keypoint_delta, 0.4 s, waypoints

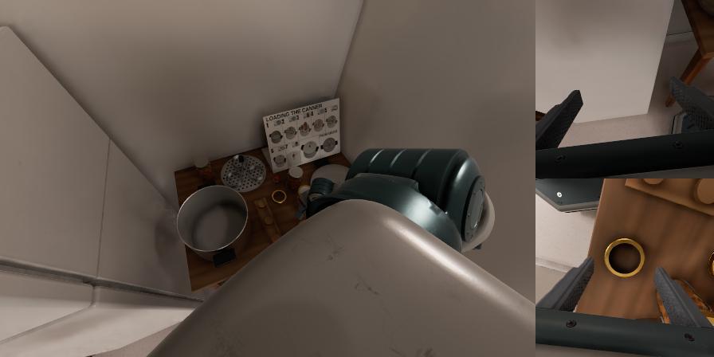R 169 796 316, 0 100 0, -49 0 87, 88. L -452 714 -145, -24 74 62, 94 0 35, 128. Base. Head -44 56. Camera 1635, 0 83 56, 100 0 0

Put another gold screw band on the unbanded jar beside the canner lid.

R501566500499501500498500499 L500500500 B500500500
